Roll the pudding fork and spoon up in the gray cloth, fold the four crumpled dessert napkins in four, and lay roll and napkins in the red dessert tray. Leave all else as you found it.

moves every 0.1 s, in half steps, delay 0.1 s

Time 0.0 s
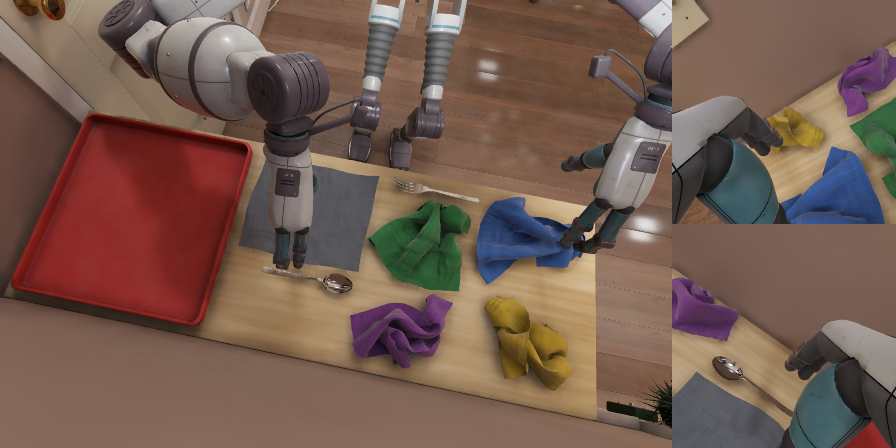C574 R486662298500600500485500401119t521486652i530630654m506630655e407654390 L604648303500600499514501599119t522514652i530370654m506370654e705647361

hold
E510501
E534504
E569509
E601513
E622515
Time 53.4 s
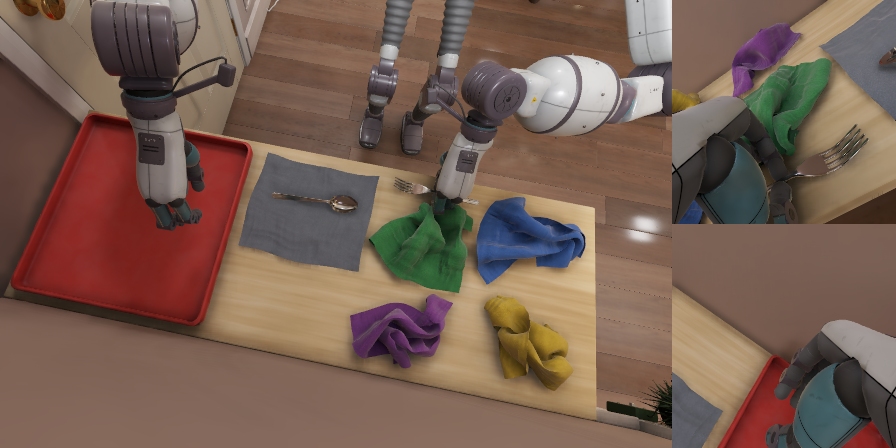C574 R442650305499600500486500401030t521533653i530583655m506583654e420643432 L561694324500600500516500599000t524455633i528431635m508445581e676663374

L500482500
L500482500
L500484500
hold
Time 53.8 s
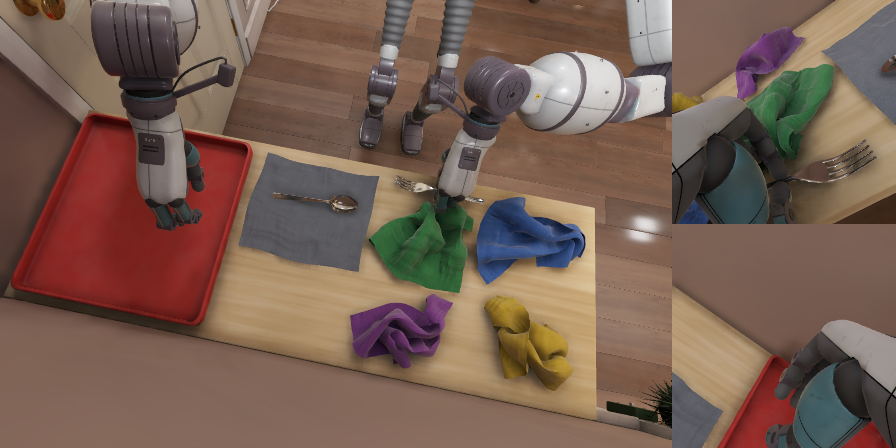C574 R442650305499600500486500401030t521533653i530583655m506583654e420643432 L561691324500600500516500599000t524455633i528431635m508445581e676662373

L500496500
hold
hold
Lt501495498i501504498
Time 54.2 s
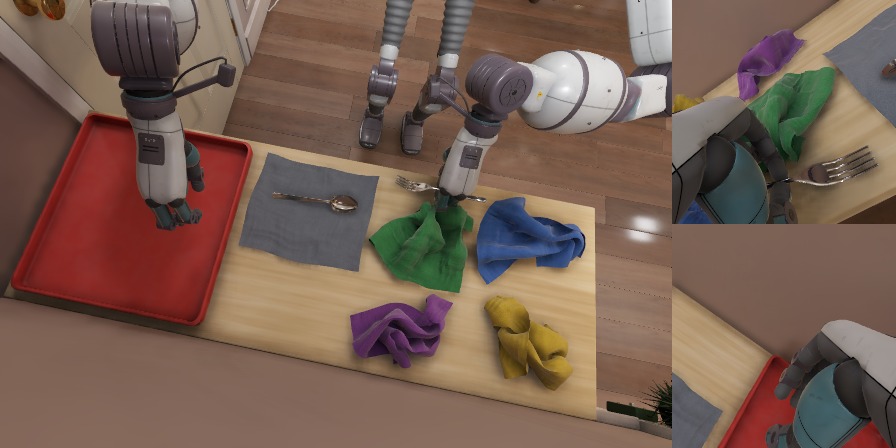C574 R442650305499600500486500401030t521533653i530583655m506583654e420643432 L561690324500600500516500599000t524454633i528432635m508445581e676662373

Lt501494498i501505498m500500499
Lt501494497m500499498
Lt501494497i501506498
L498496501t501493497
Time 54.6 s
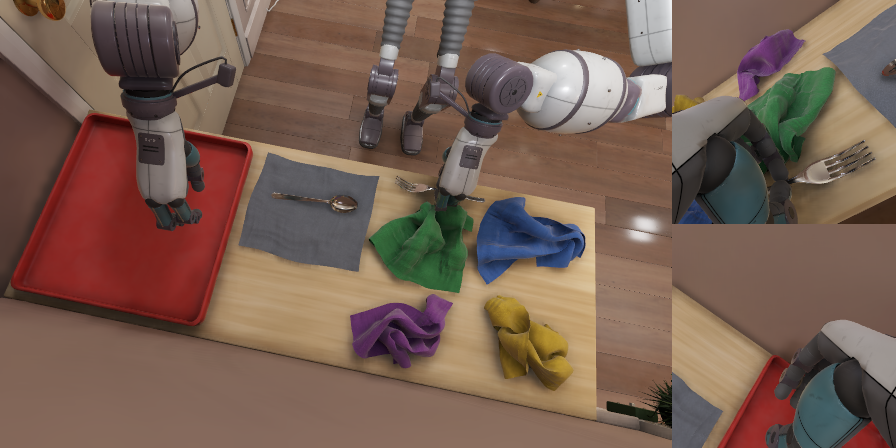C574 R442650305499600500486500401030t521533653i530583655m506583654e420643432 L561690324500600500516500599000t524453633i528433635m508445580e676662373

L496492499
L492486501
L492482501
L490480502
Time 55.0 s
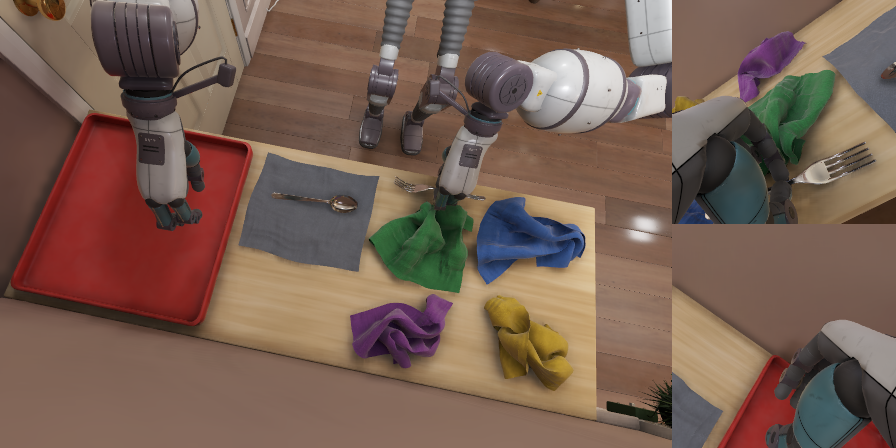C574 R442650305499600500486500401030t521533653i530583655m506583654e420643432 L561688324500600500516500599000t524453634i529434635m508444579e675662372

L490480502
L492482501
L494486502
L496492501
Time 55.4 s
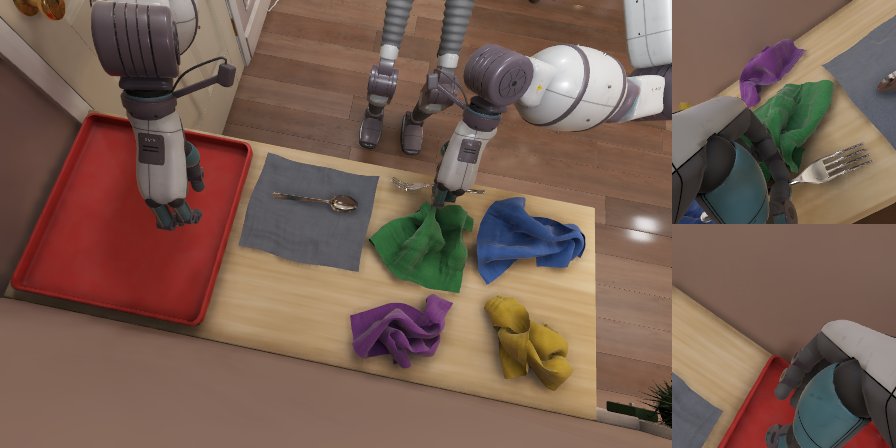C574 R442650305499600500486500401030t521533653i530583655m506583654e420643432 L559684324500600500516500599000t524453634i529434635m508444579e672661370

hold
hold
hold
L485500499i500504498m500500499e488496491
L468498501t501494496i500503498
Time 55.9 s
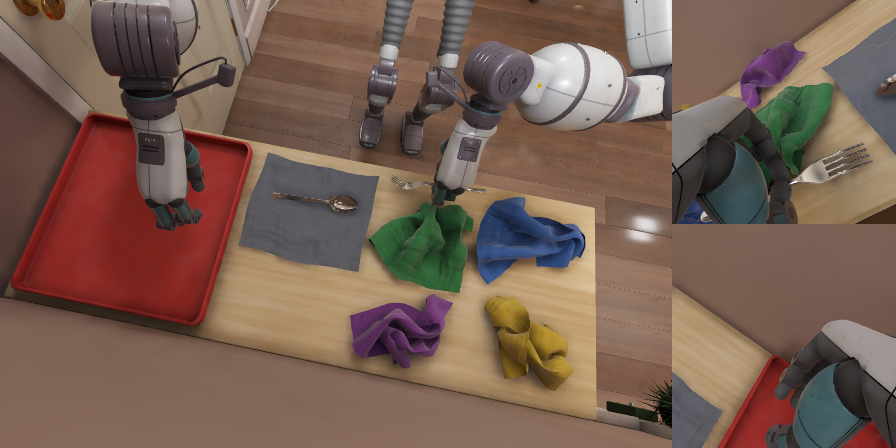C574 R442650305499600500486500401030t521533653i530583655m506583654e420643432 L558683324500600500516500599000t524453634i529434635m508444579e672661370

L453496500i500503499
L447496500i500502499
L442496500500502500500t501495497
L439496501e441502479
